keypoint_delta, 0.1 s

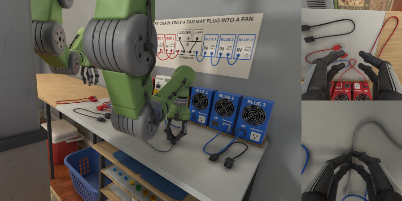R 129 326 652, 0 100 0, -98 0 21, 0, tips 19 -2 147, 18 8 148, -18 5 148, -18 -5 148. L -339 188 1006, 5 100 7, -76 0 65, 34, tips 18 25 147, 18 -25 147, -18 -25 147, -18 25 147. Base. Camera 344, 2 26 97, 100 -9 0

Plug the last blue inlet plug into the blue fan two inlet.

R498499486501500501501501500t500515492i500477488m500479488r500521488 L500500500496500503503500498t500500501i500500500m500500500r500500500 B500500500
